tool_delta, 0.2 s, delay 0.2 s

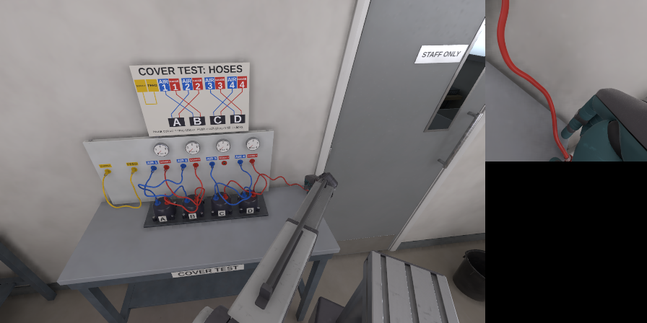R 356 820 890, -1 99 17, -10 -17 98, 11, tips 15 26 122, 15 69 123, 6 36 87, -9 31 78, -18 33 70. Base. Head -64 35. Camera 1696, 0 58 82, 100 0 0

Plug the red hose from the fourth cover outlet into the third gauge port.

R499500501500500500494t506511499i503492498m500500500r500500500l500500501
